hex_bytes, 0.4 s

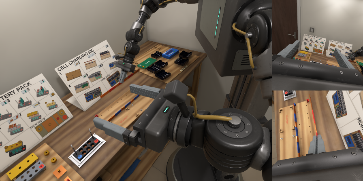R -159 649 899, -41 79 -46, -75 0 66, 2. L -60 254 269, -85 7 53, 53 5 84, 110. Base. Camera 759, -6 63 77, 99 10 0

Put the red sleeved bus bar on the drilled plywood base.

95870BA9F8177F97ECFF17FE7FC7FF800800800000800800800
